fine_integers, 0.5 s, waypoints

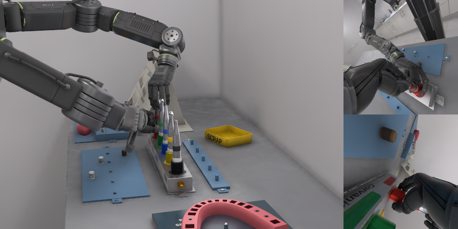R 541 164 56, 85 34 -41, -37 93 0, 27, tips 12 19 105, 20 60 106, 5 58 106, -8 34 55, -18 33 50. L 539 165 135, 1 0 -100, 57 82 0, 8, tips 15 -28 104, 19 -50 106, 2 -48 105, -11 -42 102, -23 -43 91. Base. Camera 328 -1433 514, 15 96 -25, 99 -16 -3
54073,16446,5604,-3739,19636,2443,2701,1238,1940,10460,2045,6016,10597,496,5787,10591,-833,3417,5517,-1776,3264,4963,53935,16467,13460,9396,29886,3,825,1539,-2781,10397,1882,-4982,10644,233,-4751,10509,-1081,-4177,10164,-2292,-4333,9132,0,0,0

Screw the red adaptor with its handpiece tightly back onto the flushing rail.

54028,16390,5592,-1866,19879,1203,811,1423,4026,9823,1825,4656,10281,504,4695,10150,-833,3417,5217,-1684,3267,4712,53941,16468,13387,-3694,31181,30,2544,1388,-1870,10404,1902,-6137,10482,232,-5875,10503,-1080,-5445,10158,-2291,-5651,9129,3,-3,-5
